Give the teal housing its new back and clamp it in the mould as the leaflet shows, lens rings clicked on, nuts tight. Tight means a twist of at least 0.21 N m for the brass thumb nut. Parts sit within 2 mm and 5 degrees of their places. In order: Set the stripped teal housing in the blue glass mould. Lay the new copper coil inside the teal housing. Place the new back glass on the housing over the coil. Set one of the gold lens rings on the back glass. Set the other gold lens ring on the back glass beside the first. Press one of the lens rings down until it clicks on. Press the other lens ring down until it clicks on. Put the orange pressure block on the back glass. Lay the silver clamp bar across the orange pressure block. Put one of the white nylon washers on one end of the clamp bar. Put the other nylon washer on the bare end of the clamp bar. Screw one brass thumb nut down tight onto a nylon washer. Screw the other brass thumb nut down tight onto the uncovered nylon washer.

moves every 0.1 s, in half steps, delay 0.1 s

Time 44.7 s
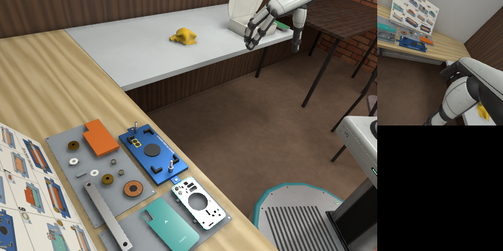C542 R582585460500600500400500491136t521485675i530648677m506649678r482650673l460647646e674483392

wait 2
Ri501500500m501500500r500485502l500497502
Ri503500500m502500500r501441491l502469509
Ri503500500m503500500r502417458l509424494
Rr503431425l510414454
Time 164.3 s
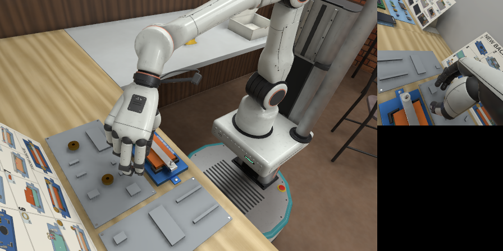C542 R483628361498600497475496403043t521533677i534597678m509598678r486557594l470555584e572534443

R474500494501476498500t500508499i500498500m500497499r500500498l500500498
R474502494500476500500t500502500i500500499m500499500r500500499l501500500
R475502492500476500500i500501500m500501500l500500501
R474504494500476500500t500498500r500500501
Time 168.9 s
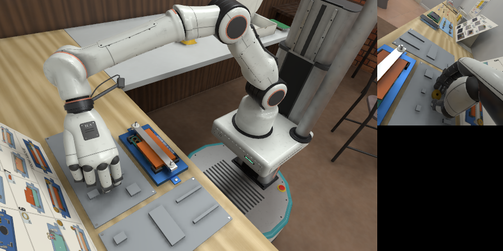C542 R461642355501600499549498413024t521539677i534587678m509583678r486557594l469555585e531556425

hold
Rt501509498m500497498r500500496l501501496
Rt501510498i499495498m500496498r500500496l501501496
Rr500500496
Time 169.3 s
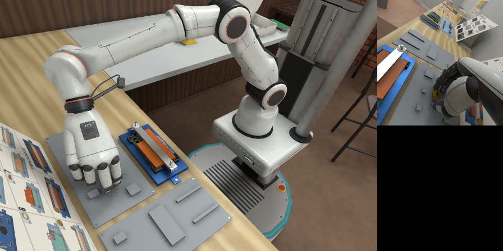C542 R461642355501600499549498413022t521541676i534585678m509584678r486557589l470556581e531556425

Rt501511498i499494499m499495499r500501496l500501497
R502494501r500501496l500501497
R502486501
R504476501i499493498r499501496l500501497
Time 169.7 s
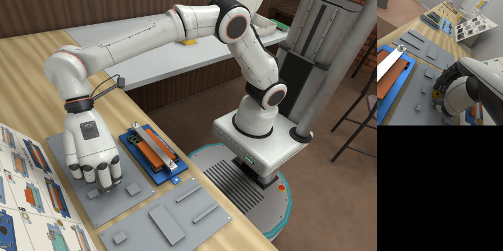C542 R461642355501600499549498413021t521542677i534585679m509583678r486558584l470558576e531556425

R509466504
R519454505500496500500
R531440508500494500500r500502499l500501499
R549438513500490500500t501511497
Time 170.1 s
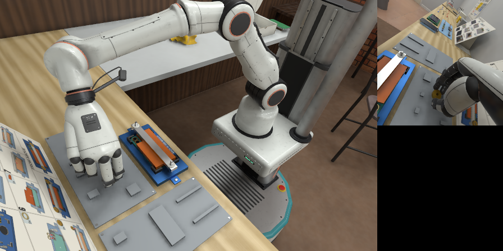C542 R463635355501600499550498413021t521542677i534585679m508583678r486558581l469559573e534554426

R570452519500484500500t501513496i498492497m500495497r500502499
R584472522501482498500t502514496m500494497r499502499
R592486523501480498500t502515496i498491497
R594496524501480498500
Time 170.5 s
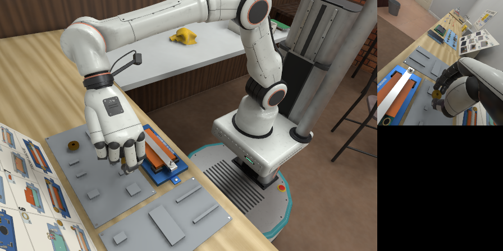C542 R477625359500600498558498419020t521542676i534585678m508583678r486560580l469560573e545546430

R592500523501482496500
R580502520501484496500
R563504516501486496500
R544506513501490496500
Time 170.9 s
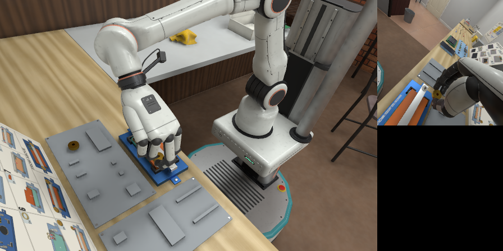C542 R496625363500600498569499427020t521542676i533585678m509583678r485561579l469560573e557539434

R531506510501492496500
R521506506
Rt502513497i499492497m500495498
Rt502510498i499494498m500497499
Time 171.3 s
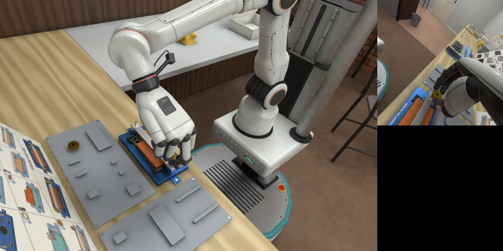C542 R503627365501600498573498431020t521542676i533585678m509583678r485561579l469560573e561538436

hold
hold
R501502503
R500506504
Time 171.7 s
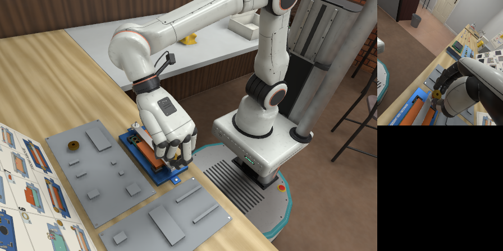C542 R503627365501600498573498431021t521541676i534585678m509583678r485561579l469560573e561538436

R501512503
R501516503
R502514501
R499508502
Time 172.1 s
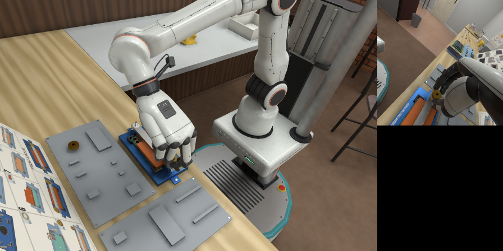C542 R504630365502600499573498431021t521541676i534585678m509583678r485561579l469560573e560538435

hold
R501500503
hold
hold
R501498503500524500500t502512497i499493498m500495498
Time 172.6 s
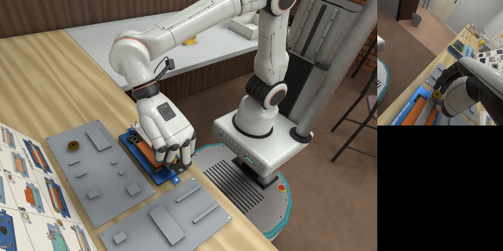C542 R503631365501600498573498431021t521542676i534585678m509583678r485561579l469560573e560538435

R501498503500552500500t502513497i499492498
R501498503499574502500t502514497
R501498503499588502500t503517496i498491497m500493497
R501498503499588502500t503519495i498490497m500492497
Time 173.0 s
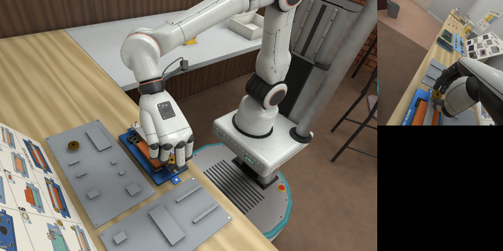C542 R503631365502600499546498411020t520542676i534584678m509583678r485561579l469560573e568535440

R501498503499578504500t504519495
R501498503499572504500
R501498503499562504500
R501498503499552504500
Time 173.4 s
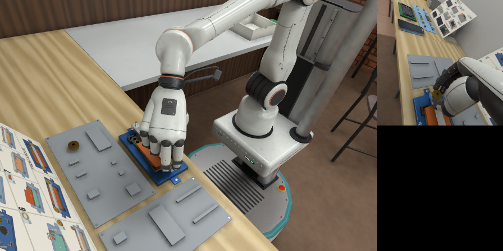C542 R503631366501600499487499401020t520542676i534584678m509583678r485561579l469560573e585533449

R501498503499546502500
R501498503501542503500
R502498501501540503500
R502500501501540503500
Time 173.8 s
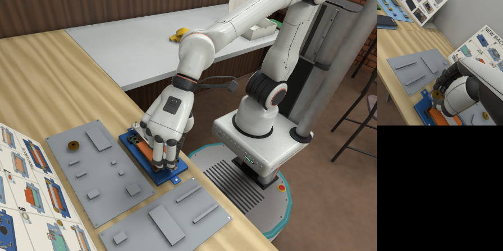C542 R503631366501600499453499412020t520543676i534584679m509584678r485561579l469560573e593534455

R501500503499540502500
R502500501499538502500
R502498501502536501500t505518495i497490496m499491496
R502500501502536501500
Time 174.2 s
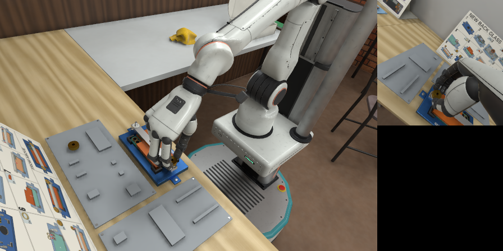C542 R503631366500600498429498429020t520543676i534584678m509584678r485561579l469560573e596534459

R502500501502538501500
R502500501502540501500
R502500501502544501500
R502500501502548501500
